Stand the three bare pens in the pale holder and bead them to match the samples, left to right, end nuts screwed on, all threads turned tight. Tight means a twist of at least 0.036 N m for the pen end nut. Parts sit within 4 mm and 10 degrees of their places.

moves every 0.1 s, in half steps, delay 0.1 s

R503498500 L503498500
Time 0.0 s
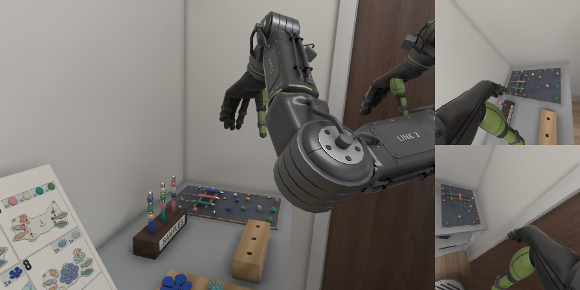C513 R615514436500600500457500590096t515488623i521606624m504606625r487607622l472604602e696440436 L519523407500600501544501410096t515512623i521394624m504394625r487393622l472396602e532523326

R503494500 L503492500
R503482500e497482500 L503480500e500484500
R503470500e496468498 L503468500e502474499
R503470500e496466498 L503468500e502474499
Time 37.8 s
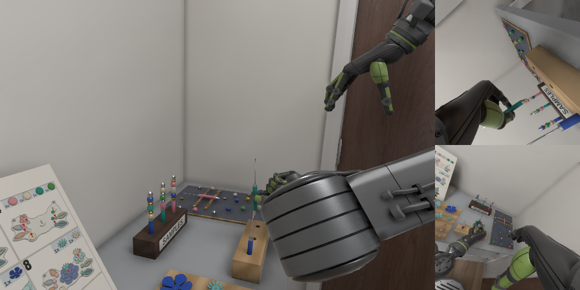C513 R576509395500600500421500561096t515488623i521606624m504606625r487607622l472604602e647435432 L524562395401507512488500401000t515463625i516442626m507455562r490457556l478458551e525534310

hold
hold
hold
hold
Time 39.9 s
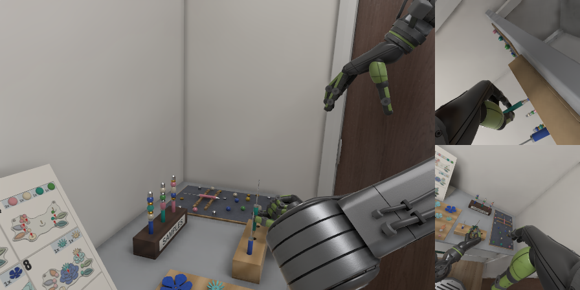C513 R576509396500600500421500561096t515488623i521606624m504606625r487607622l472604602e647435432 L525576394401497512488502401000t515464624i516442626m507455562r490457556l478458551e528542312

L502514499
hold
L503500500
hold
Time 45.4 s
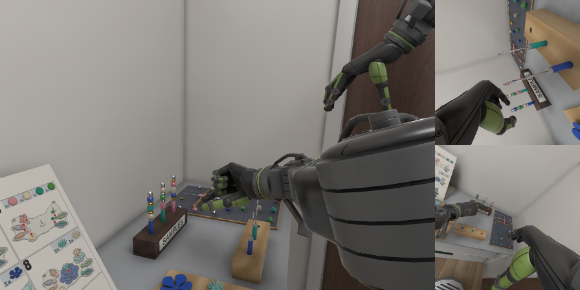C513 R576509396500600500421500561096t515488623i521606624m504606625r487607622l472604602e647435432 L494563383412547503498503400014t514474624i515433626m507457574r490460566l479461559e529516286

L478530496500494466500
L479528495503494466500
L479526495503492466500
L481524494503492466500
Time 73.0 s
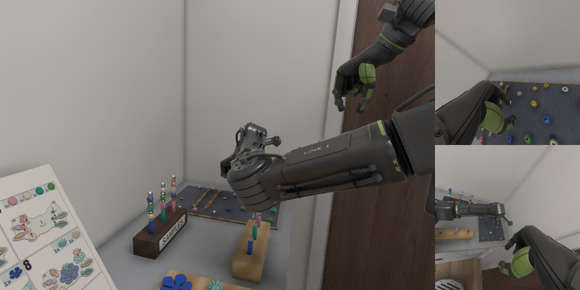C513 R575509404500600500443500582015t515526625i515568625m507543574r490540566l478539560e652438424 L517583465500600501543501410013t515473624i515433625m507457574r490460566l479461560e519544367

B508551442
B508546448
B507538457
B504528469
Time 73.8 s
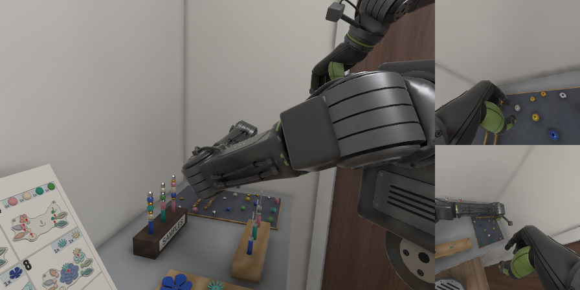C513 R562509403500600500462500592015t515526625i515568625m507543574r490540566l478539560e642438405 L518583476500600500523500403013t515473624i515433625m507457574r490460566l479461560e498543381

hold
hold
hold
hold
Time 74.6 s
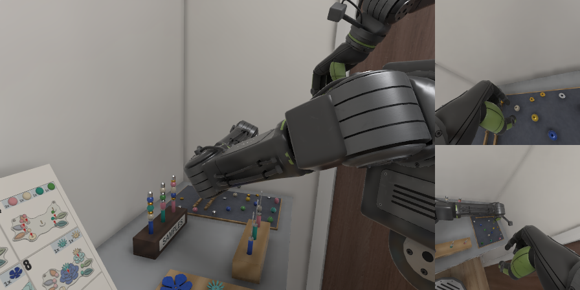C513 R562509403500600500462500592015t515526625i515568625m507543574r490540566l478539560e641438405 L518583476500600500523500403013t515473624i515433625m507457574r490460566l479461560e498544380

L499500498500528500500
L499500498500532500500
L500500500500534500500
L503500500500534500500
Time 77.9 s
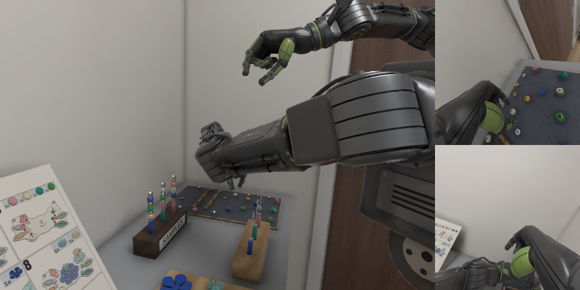C513 R518492399445583488420452535015t515526625i515568625m507543574r490540566l478539560e633459431 L517586476500600500427500432013t515473624i515433625m507457574r490460566l479461560e503537388

R475460496518464542500
R484468499517472537500
R490476500515478531500
R496484501513482525500
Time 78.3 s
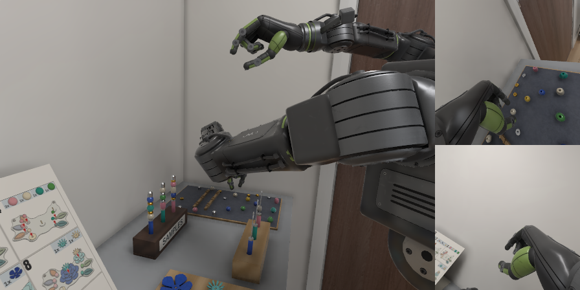C513 R512484398429569483430430510015t515526625i515568625m507543574r490540566l478539560e631473439 L517586477500600500427500432013t515473624i515433625m507457574r490460566l479461560e503537388

R498490501510488517500
R500494500505494511500
hold
R503498498
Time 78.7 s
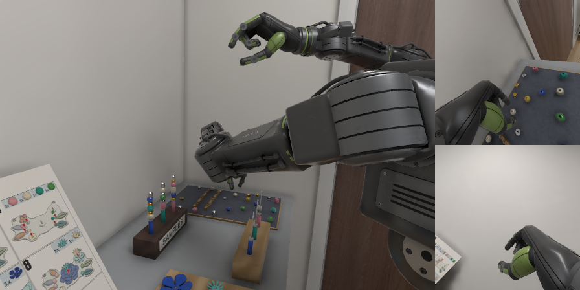C513 R511482398422560481439420497015t515526625i515568625m507543574r490540566l478539560e630482443 L517586477500600500427500432013t515473624i515433625m507457574r490460566l479461560e503537388

hold
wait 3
Re496516505
Re488542511
Re482560513
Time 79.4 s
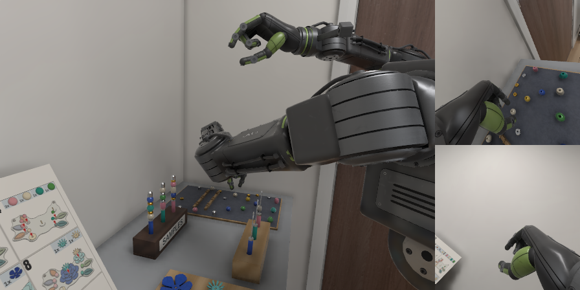C513 R511482398422560481440420497015t515526625i515568625m507543574r490540566l478539560e630483443 L517586476500600500427500432013t515473624i515433625m507457574r490460566l479461560e503537388

R502498499e478568511
R502498499501500502500e473576507
Re470580502
R503498498e465586496
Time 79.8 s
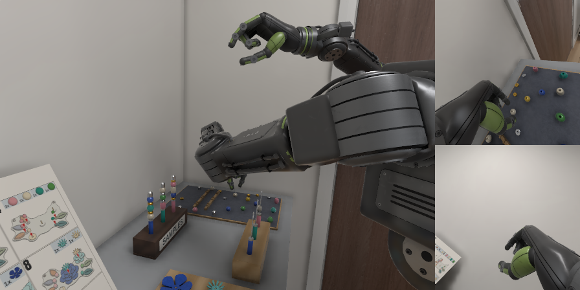C513 R511482398422560481439420497015t515526625i515568625m507543574r490540566l478539560e625498446 L517586477500600500427500432013t515473624i515433625m507457574r490460566l479461560e503537388

Re458588486
R503498500e454590477
Re449586468
Re444580457
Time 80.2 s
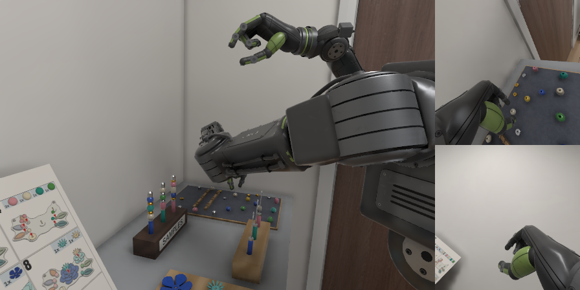C513 R511482398422560481440420497015t515526625i515568625m507543574r490540566l478539560e615516443 L517586476500600500427500432013t515473624i515433625m507457574r490460566l479461560e503537388

R502500499500502500500e444576449
Re463548463
hold
hold
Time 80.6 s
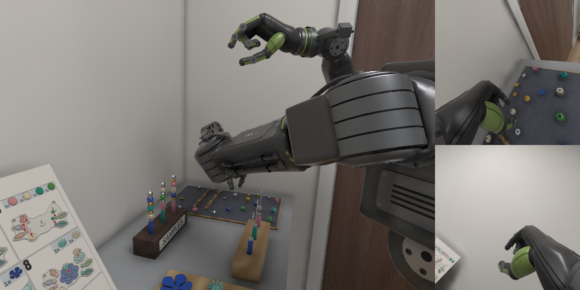C513 R510482398422560481440420497015t515526625i515568625m507543574r490540566l478539560e605531434 L517586476500600500427500432013t515473624i515433625m507457574r490460566l479461560e503537388

hold
R517522510500498507500e536520516
R527550517502494516500e576540529
R538572522502494520500e602550532
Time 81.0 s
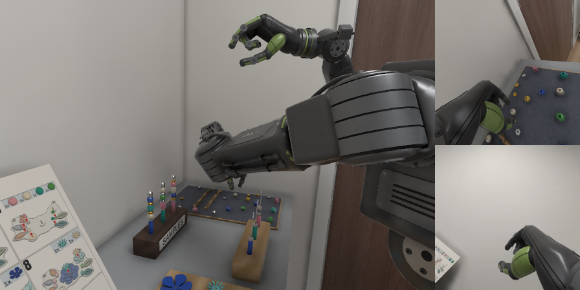C513 R511484399421558481441419496015t515526625i515568625m507543574r490540566l478539560e607533435 L517586476500600500427500432013t515473624i515433625m507457574r490460566l479461560e503537388

R547584520499494523500e609562517
R551588515496494522500
R550586511495498521500
R550584508491502519500
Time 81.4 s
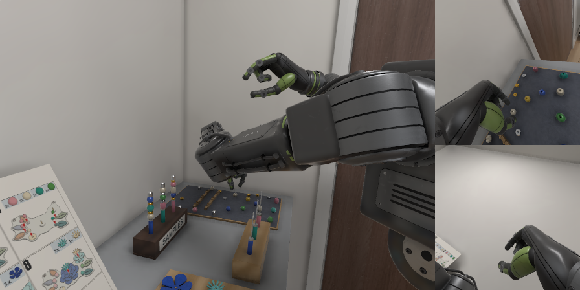C513 R520501404413544478456411494015t515526625i515568625m507543574r490540566l478539560e629547437 L518586477500600500427500432013t515473624i515433625m507457574r490460566l479461560e503537388

R551584505488504518500
R550582508488506518500
R550582511488510518500
R547582510487514517500
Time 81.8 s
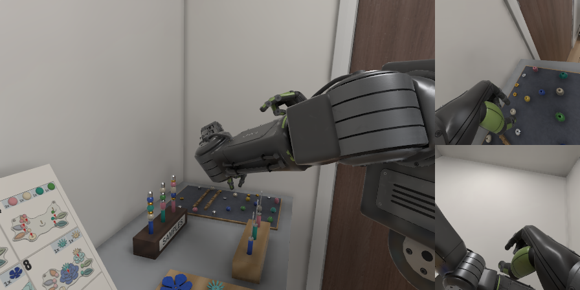C513 R531519406407529478469405503015t515526625i515568625m507543574r490540566l478539560e649564428 L517586476500600500427500432013t515473624i515433625m507457574r490460566l479461560e503537388

R543584511488518514500
R538588512490520510500
R534590510493522507500
R529590509495522504500
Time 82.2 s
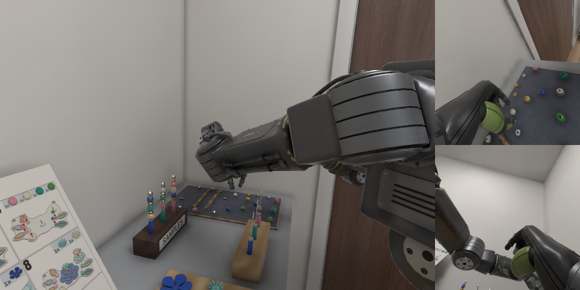C513 R541537410402517488481403515015t515526625i515568625m507543574r490540566l478539560e664574412 L518586476500600500427500432013t515473624i515433625m507457574r490460566l479461560e503537388

R525590507498520501500
R520590503499520498500
R516592498499520496500
R514592495500518493500
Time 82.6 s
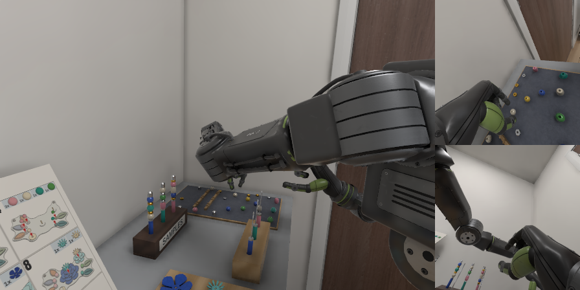C513 R546558412401516504485403519015t515526625i515568625m507543574r490540566l478539560e671579399 L518586476500600500427500432013t515473624i515433625m507457574r490460566l479461560e503537388

R511588492500516490500
R507578490500514490500
R506566491500510490500
R504552492500506493500e498504487
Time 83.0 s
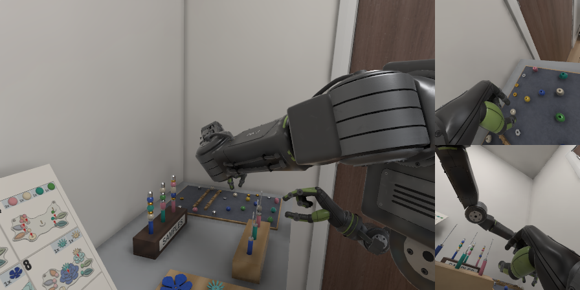C513 R549577411404521516482404522015t515526625i515568625m507543574r490540566l478539560e673582388 L518586476500600500427500432013t515473624i515433625m507457574r490460566l479461560e503537388

R504538492501506494500e499504491
R501518494499504496500
R500504497
hold
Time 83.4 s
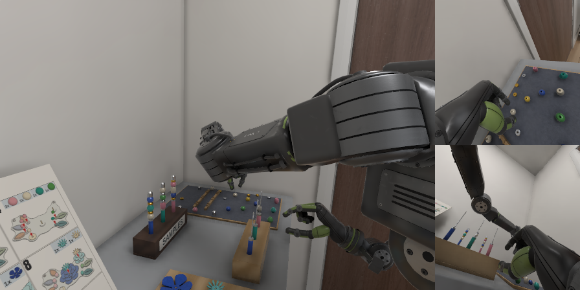C513 R549586410405526520479405523015t515526625i515568625m507543574r490540566l478539560e673583385 L518586477500600500427500432013t515473624i515433625m507457574r490460566l479461560e503537388

R502498499
hold
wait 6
L501516512
L501532522
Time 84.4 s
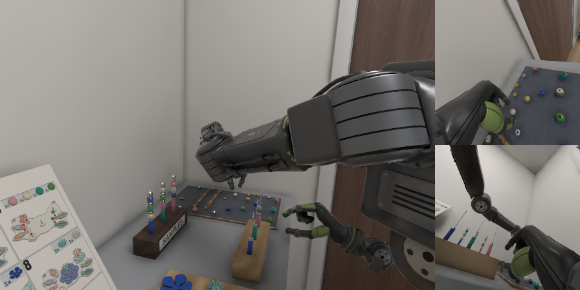C513 R549586410406526520479405523015t515526625i515568625m507543574r490540566l478539560e673582385 L517586477500600500427500432013t515473624i515433625m507457574r490460566l479461560e503537388

L502534516
L501528504
L500520497
L499512496
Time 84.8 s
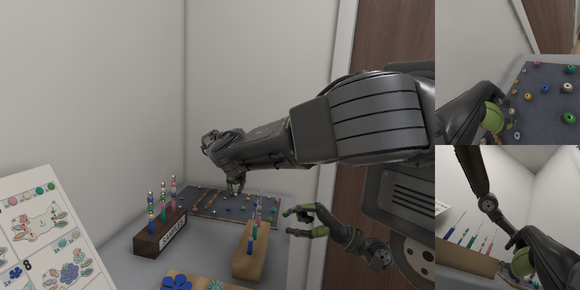C513 R549586410406526520479405523015t515526625i515568625m507543574r490540566l478539560e673582385 L517594480500600499427500432013t515473624i515433625m507457574r490460566l479461560e510536393

hold
hold
hold
L504500499
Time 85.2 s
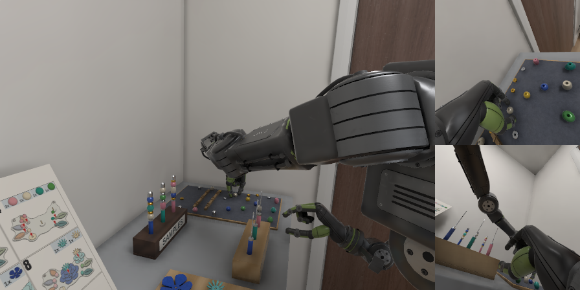C513 R549586410406526520479405523015t515526625i515568625m507543574r490540566l478539560e673582385 L517595480500600500427500432013t515473624i515433625m507457574r490460566l479461560e511536393

hold
L502500499501498502500
hold
L500500497500500500500
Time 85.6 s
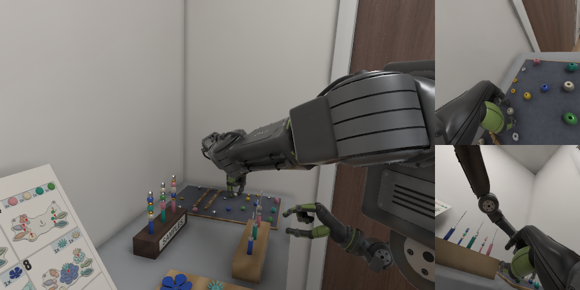C513 R549586410406526520479405523015t515526625i515568625m507543574r490540566l478539560e673582385 L518595480499600500427500431013t515473624i516434625m507457574r490460566l479461560e511536394

hold
Li499499500
Lt500496500i499503500
L500496497
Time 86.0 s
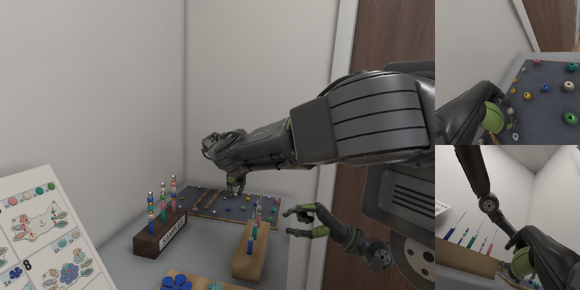C513 R549586410406526520479405523015t515526625i515568625m507543574r490540566l478539560e673582385 L518595480500600500427500432013t515473624i515434625m507457574r490460566l479461560e512536394

L500494497t500496500
Lt500496500i501504500
Li501504500
Lt500497500
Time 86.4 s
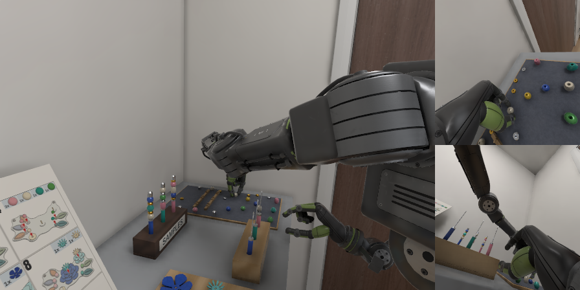C513 R549586410406526520479405523015t515526625i515568625m507543574r490540566l478539560e673582385 L518595480500600500427500432006t515468624i515438625m507457574r490460566l479461560e511536394

Lt500497500i500504500
Lt500499500i500501500
Lt500495498i500505498m500500498r500499498l500499498
Lm500500497r500500497l500500497
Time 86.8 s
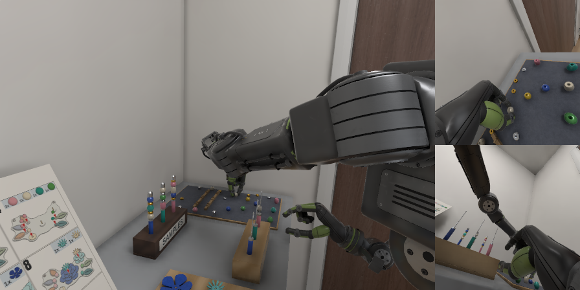C513 R549586410406526520479405523015t515526625i515568625m507543574r490540566l478539560e673582385 L518595480500600500427500432004t515467624i516439626m507457574r490460566l479461560e511536394

Lt500494498i501506498m500500497
L502492496m500500497r500500497l500500498
L502484496i501505499m500500497r500500497l500499498
L499476496m500500497
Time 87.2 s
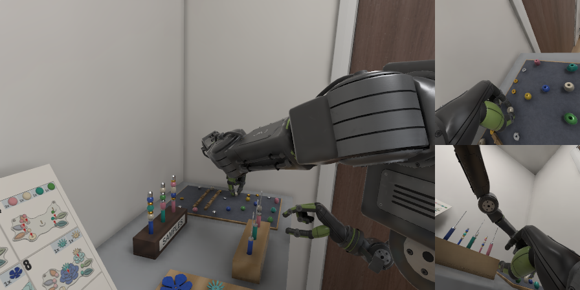C513 R549586410406526520479405523015t515526625i515568625m507543574r490540566l478539560e673582385 L518594480500600500427500432003t515466624i516440625m507457570r490460562l479461556e511536393

L501468494500502500500
L500470483500512500500m500499498r500499499l500499498
L501472467500522500500
L501472457502530499500e468496483
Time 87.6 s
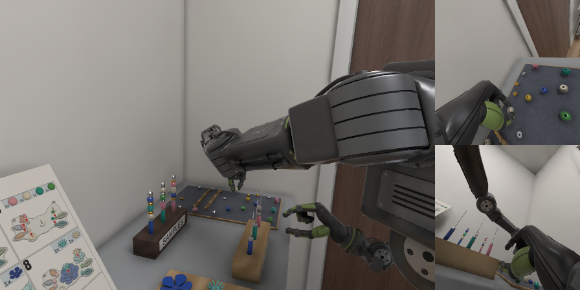C513 R549586410406526520479405523015t515526625i515568625m507543574r490540566l478539560e673582385 L518588478499600500423500436003t515466624i516440625m507456567r490459560l478460554e508536392

L502468452500536500500r499499499e471492484
L501466450500538500500
L502468449499538498500
L501468450499538498500
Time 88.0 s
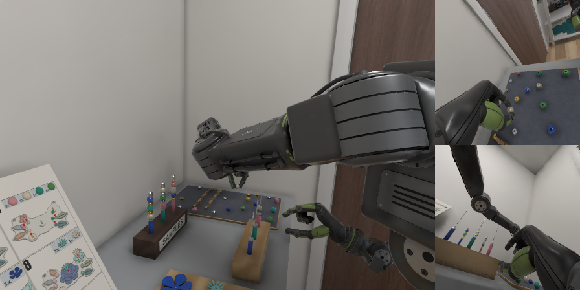C513 R549586410406526520479405523015t515526625i515568625m507543574r490540566l478539560e673583385 L518582468500600501409500459003t515466624i516440625m507456567r490458559l478459553e501535387

L502468452500536500500
L502466452500536500500
L502468449497538500500
L502468449497538500500
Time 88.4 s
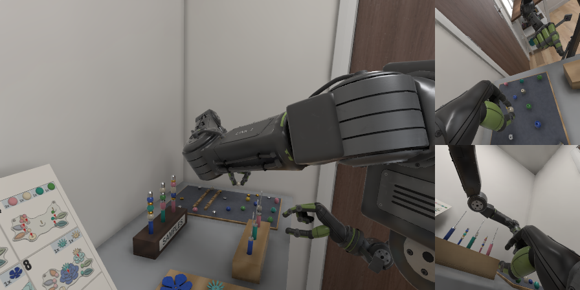C513 R549586410406526520479405523015t515526625i515568625m507543574r490540566l478539560e673583385 L518575458500600501401500486003t515466624i516440625m507456567r490458559l478459553e496535384

L502470452498538501500
L501470450500536500500
L502470449499536498500
L502470449497538500500e486484491
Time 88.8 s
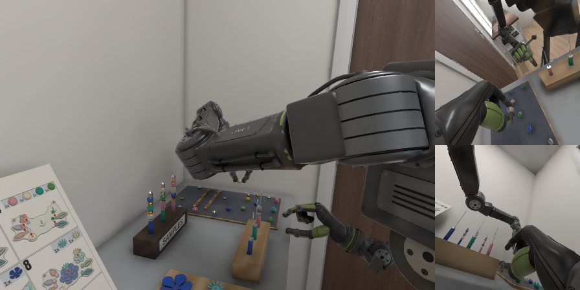C513 R549586410406526520479405523015t515526625i515568625m507543574r490540566l478539560e673583385 L518569447500600501401499514003t515466624i516440625m507456567r490458559l478459553e493534382

L504470450498538501500e480472490
L502472449498536501500e475466486
L502472449499536498500e475464486
L502472449499536498500e476460488
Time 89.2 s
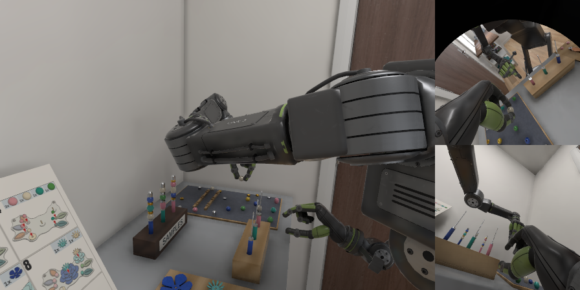C513 R549586410406526520479405523015t515526625i515568625m507543574r490540566l478539560e673582385 L518563436499600501409499541003t515466624i516440625m507456567r490458559l478459553e488529378

L502472449497536500500e479458488
L502472449498538501500e480458482
L501474447500538500500e481458484
L501474447499536498500e482456481
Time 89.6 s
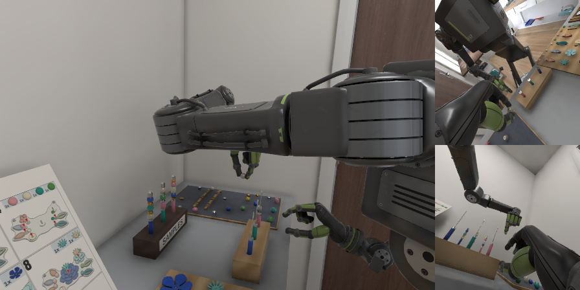C513 R549586410406526520479405523015t515526625i515568625m507543574r490540566l478539560e673582385 L519557425499600501424499566003t515466624i516440625m507456567r490458559l478459553e483520375

L501476447497536500500e484458482
L503484446498536501500e487456485
L505494445500536500500e489458481
L503498443499536498500e489464481
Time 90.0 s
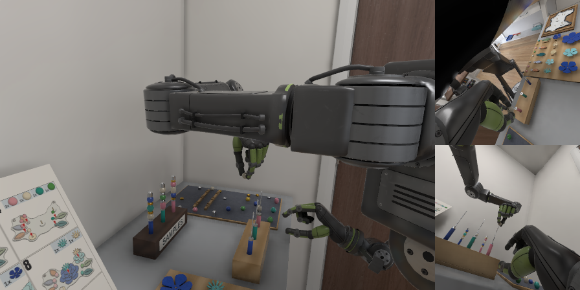C513 R549586410406526520479405523015t515526625i515568625m507543574r490540566l478539560e673582385 L519554413499600501445499584003t515466624i516440625m507456567r490458559l478459553e479510371

L502498442497538500500e490462480
L501500443498538501500e492458479
L503500443500536500500t501495499e494462482
L503498443500536500500e494468482
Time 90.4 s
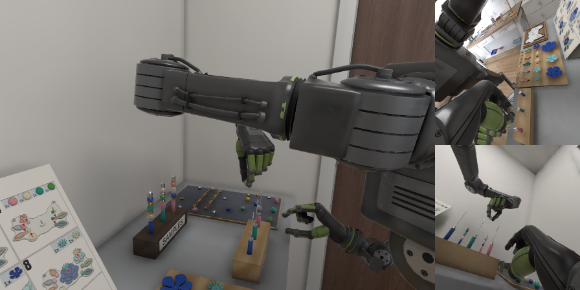C513 R549586410406526520479405523015t515526625i515568625m507543574r490540566l478539560e673583385 L519554401500600501471499596003t515466624i516440625m507456567r490458559l478459553e476501366

L501502443498536501500e496468481
L502504444497536500500e497474482
L505502445499536498500e495486484
L504502455500528500500e495494486
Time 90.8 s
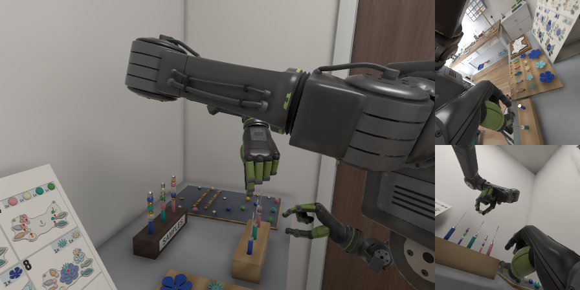C513 R549586410406526520479405523015t515526625i515568625m507543574r490540566l478539560e673583385 L519555388500600501499499600003t515466624i516440625m507456567r490458559l478459553e475495361

L502504469498520501500e497494492
L503502483e502492499
L501498494
L502496499500500500500
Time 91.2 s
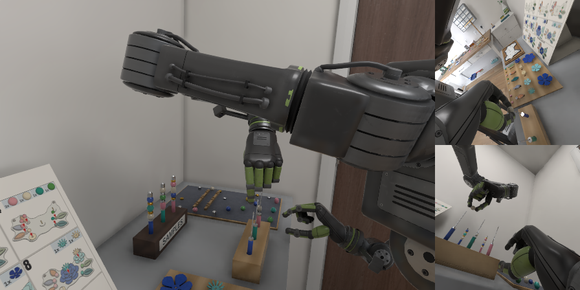C513 R549586410406526520479405523015t515526625i515568625m507543574r490540566l478539560e673582385 L519556383500600500511500599003t515466624i516440625m507456567r490458559l478459553e475493359

hold
hold
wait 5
L503500498
hold
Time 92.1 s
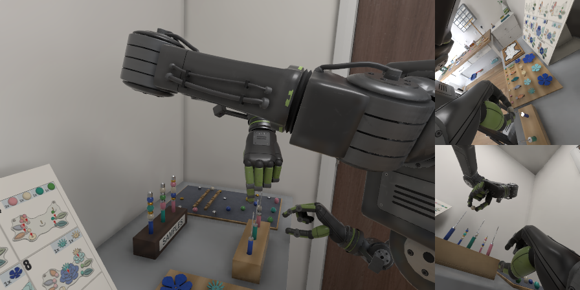C513 R549586410406526520479405523015t515526625i515568625m507543574r490540566l478539560e673582385 L519556383500600500511500599003t515466624i516440625m507456567r490458559l478459553e474493359

hold
hold
L510508490
L516516481
L512518486
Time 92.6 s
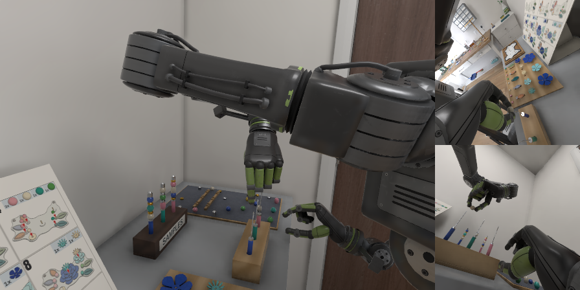C513 R549586410406526520479405523015t515526625i515568625m507543574r490540566l478539560e673582385 L520557382500600500511500599003t515466624i516440625m507456567r490458559l478459553e474493359

L504514495
L502512499
L502510499
hold
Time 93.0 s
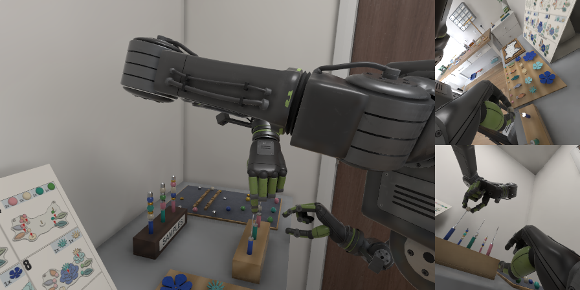C513 R549586410406526520479405523015t515526625i515568625m507543574r490540566l478539560e673582385 L521561380500600500511500599003t515466624i516440625m507456567r490458559l478459553e474495359

hold
hold
hold
hold
hold
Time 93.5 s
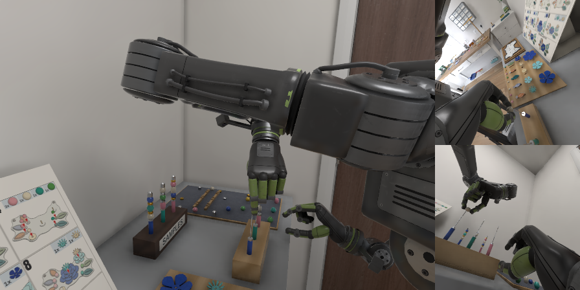C513 R549586410406526520479405523015t515526625i515568625m507543574r490540566l478539560e673582385 L521561380500600500511500599003t516466624i516440625m507456567r490458559l478459553e474496360

L503494498
L502488499
L499490498
L498496497
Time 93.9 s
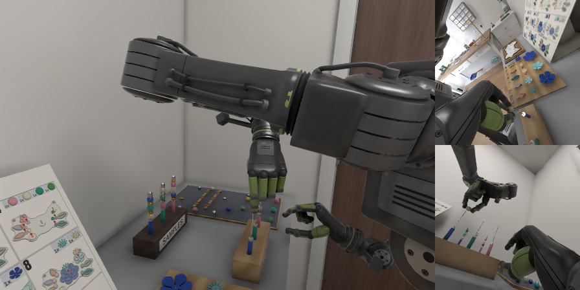C513 R549586410406526520479405523015t515526625i515568625m507543574r490540566l478539560e673582385 L521560380500600500511500599003t515466624i516440625m507456567r490458559l478459553e474495359

hold
L500498497
hold
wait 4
L502500499497500490500
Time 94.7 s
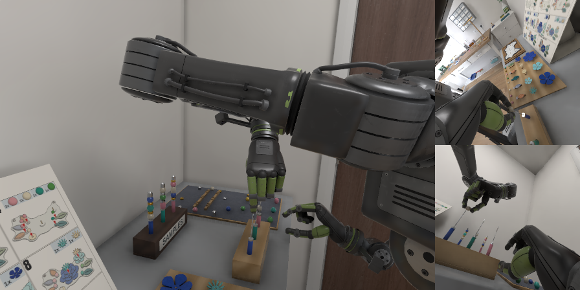C513 R549586410406526520479405523015t515526625i515568625m507543574r490540566l478539560e673582385 L521560380500600500512500599003t515466624i516440625m507456567r490458559l478459553e474495359

L499500498494500477500
L498500497491500474500
L499500498492500476500
L502502499497500485500
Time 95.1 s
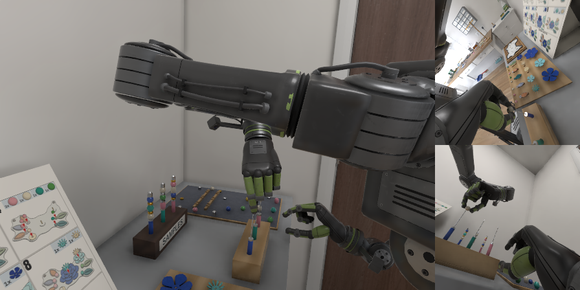C513 R549586410406526520479405523015t515526625i515568625m507543574r490540566l478539560e673582385 L520560380513599496512502599003t515466624i516440625m507456567r490458559l478459553e472498355

hold
hold
hold
hold
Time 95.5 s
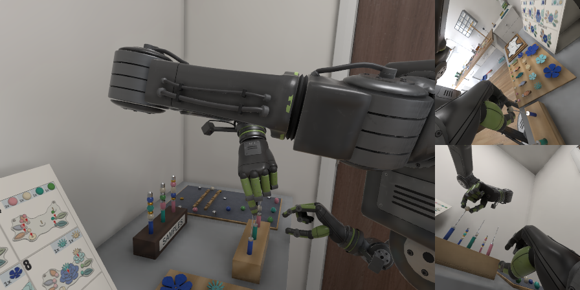C513 R549586410406526520479405523015t515526625i515568625m507543574r490540566l478539560e673582385 L521561380520598495512503599003t515466624i516440625m507456567r490458559l478459553e471499354

hold
hold
L502500499499500498500
L502502499
L502504499
